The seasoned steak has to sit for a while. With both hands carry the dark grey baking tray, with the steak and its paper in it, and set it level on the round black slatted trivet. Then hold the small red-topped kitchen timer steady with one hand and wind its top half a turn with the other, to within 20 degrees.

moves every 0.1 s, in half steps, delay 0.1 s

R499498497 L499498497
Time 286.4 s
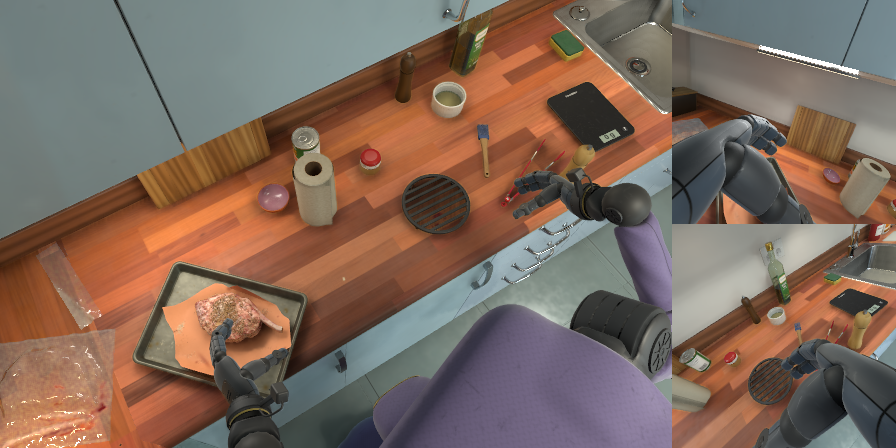C563 R588729375422562500534543584082t517489604i526592607m507592607e647735301 L465719303531557576591503460083t517511604i526408607m507408607e476749207

hold
R501500498 L502496497
R502506497e496512500 L502496497e496506507
R502512497e494520501 Le492512512
R499514497e495524504 Le490514515
R499516497e496524502 Le488514518
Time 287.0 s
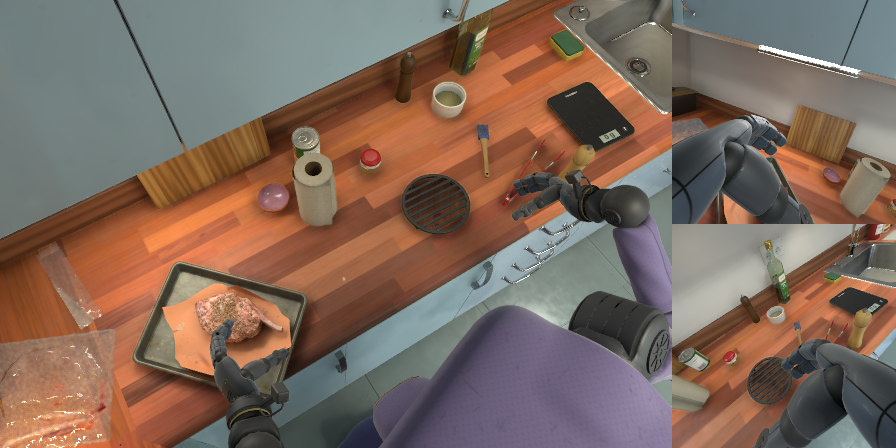C563 R588731375422562500534543584082t517489604i526592607m507592607e646739301 L465719303531558575591503460083t517511604i526408607m507408607e475751209

R500522496e496528500 Le487516520
R502526497e496532500 Le485518524
R501528498e494534501 Le484520528
R501532498e494536501 L499494497e482522531
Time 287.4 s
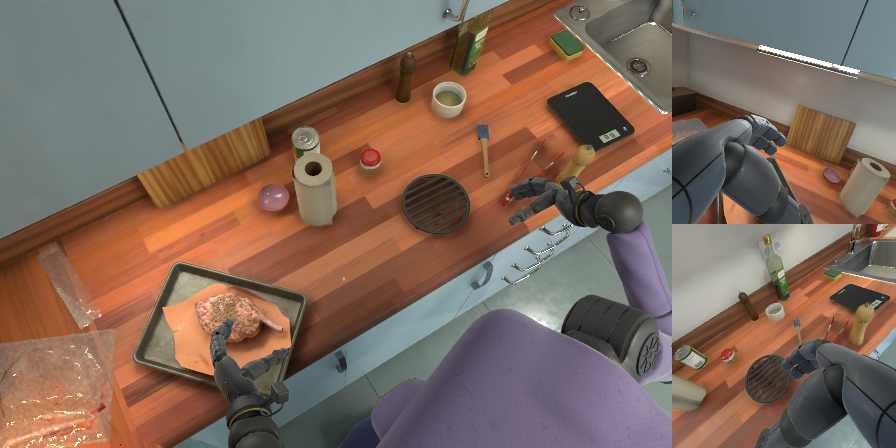C563 R588737375422562500534542584082t517489604i526592607m507592607e645745301 L465719303531558576592503460083t517511604i526408607m507408607e472755214

R499534497e496540500 Le480522535
R499536497e496542500 Le479522536
R499538497e496542500 Le478520538
R501540498e495542497 L502496497e478520538
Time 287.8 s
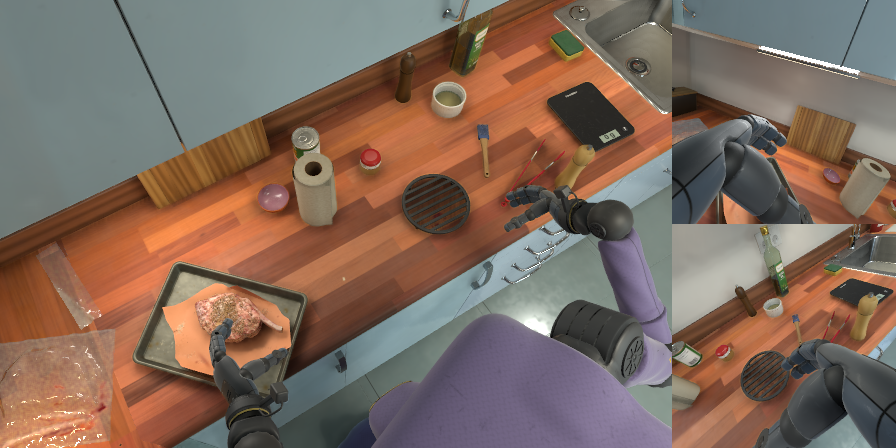C563 R588745376422562500534542584082t517489604i526592607m507592607e644754300 L464719303531558576592503460083t517511604i526408607m507408607e467760221

R502542497e493542496 Le478518538
R502542497e493542496 Le478516538
R499544497e493542496 Le478514538
R499542497e493542496 Le479514539
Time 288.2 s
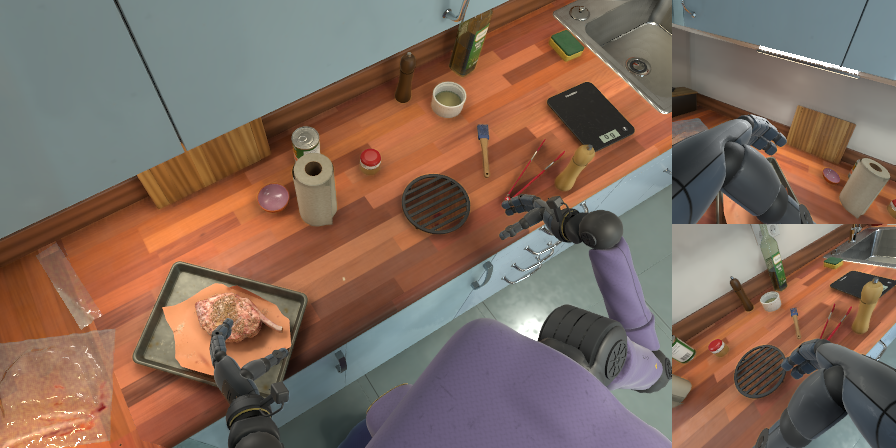C563 R588755375422562500534542584082t517489604i526592607m507592607e642763299 L465719303531558575592503460083t517511604i526408607m507408607e463763229

R499542497e493542496 Le479512539
R501540498e495540497 Le479510539
R502536497e496538500 Le481508540
R502536497e496538500 Le481508540
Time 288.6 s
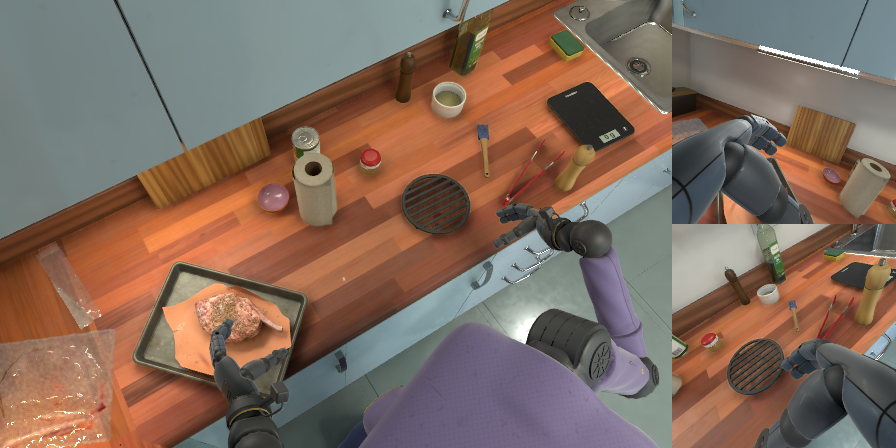C563 R588764376422562500534542584082t517489604i526592607m507592607e641772298 L465718303531558575591503460083t517511604i526408607m507408607e458766238

R501536498e497538501 L501498498e474504533
R499534497e497538501 Le458496521
R500530496e498536503 Le444488509
R500526496e498532503 L500496496501500498500e446484503
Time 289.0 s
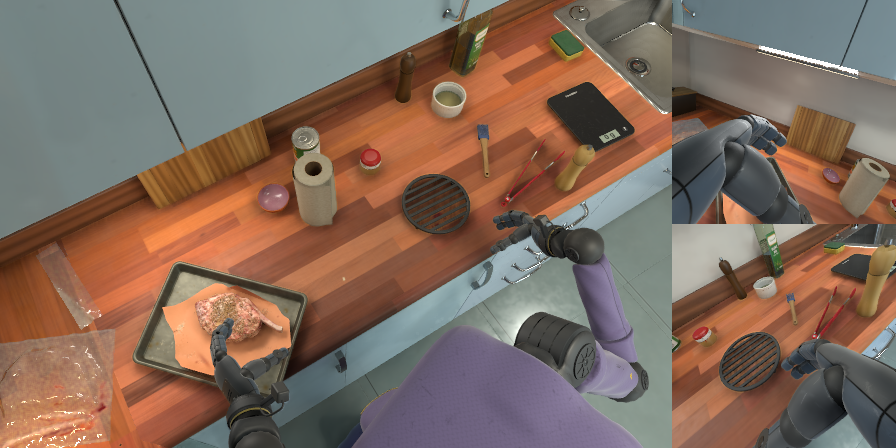C563 R588772376422562500534543584082t517489604i526592607m507592607e640780298 L465719303531558575592503460083t517511604i526408607m507408607e450765243

R501524498e499528502 Le455484500
R501520498e497522501 Le466488497
R502518497e498518499 Le473490497
R500514496e498514499
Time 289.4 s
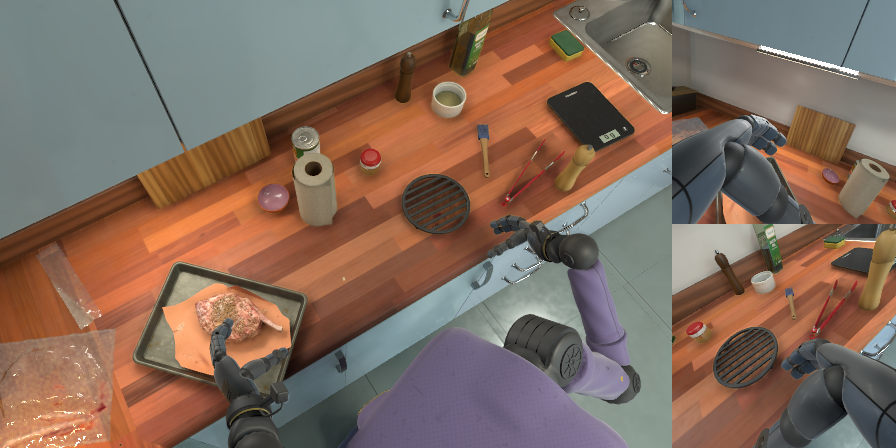C563 R588778375422562500534542584082t517489604i526592607m507592607e640785297 L465718303531557576592503460083t517511604i526408607m507408607e442761243

R499508497e500510500 L499500497e488498497
R501504498e500504500 L501500498e490498493
hold
hold
